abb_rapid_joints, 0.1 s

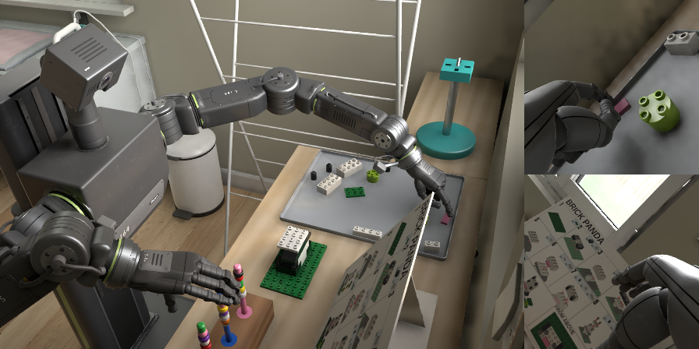R joints 147 78 -111 115 101 -62 17, 471 -280 286, 31 14 -94, 85 40 34, 81, tips 13 -10 103, 18 89 104, 3 90 105, -11 90 102, -24 88 86. L joints 98 43 -111 59 102 -34 2, 715 319 19, 14 -3 -99, -97 22 -14, 0, tips 28 -65 80, 25 -93 102, 5 -34 53, -8 -31 50, -18 -32 46. Torso joints 507. Base. Camera 771 -652 854, -36 70 -61, 91 40 -8
T_ROB_R: MoveAbsJ [147.4,77.9,-110.9,115.2,101.0,-61.5,16.9], vmax, fine, tool0;
T_ROB_R: g_MoveTo 80.6;
T_ROB_R: Set_thumb [12.5,-10.4,103.3];
T_ROB_R: Set_index [17.7,89.0,104.3];
T_ROB_R: Set_middle [3.3,89.6,105.3];
T_ROB_R: Set_ring [-10.5,89.9,102.2];
T_ROB_R: Set_little [-23.7,87.8,85.8];
T_ROB_L: MoveAbsJ [97.6,43.1,-111.0,59.1,101.8,-34.3,1.8], vmax, fine, tool0;
T_ROB_L: g_MoveTo 0.0;
T_ROB_L: Set_thumb [27.6,-65.5,79.7];
T_ROB_L: Set_index [24.6,-92.6,101.8];
T_ROB_L: Set_middle [4.7,-34.1,53.4];
T_ROB_L: Set_ring [-8.3,-31.4,49.5];
T_ROB_L: Set_little [-18.2,-31.7,46.2];
Set_torso [506.7];
Set_base [0.0,0.0,0.0];

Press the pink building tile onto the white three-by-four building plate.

T_ROB_L: MoveAbsJ [96.4,43.0,-110.9,59.0,101.4,-33.2,1.9], vmax, fine, tool0;
T_ROB_L: Set_thumb [27.9,-65.8,80.1];
T_ROB_L: Set_index [24.7,-92.4,101.8];
T_ROB_L: Set_middle [4.8,-34.1,53.3];
T_ROB_L: Set_ring [-8.5,-31.1,49.0];
T_ROB_L: Set_little [-18.0,-31.8,46.1];
Set_base [-0.2,0.1,0.0];
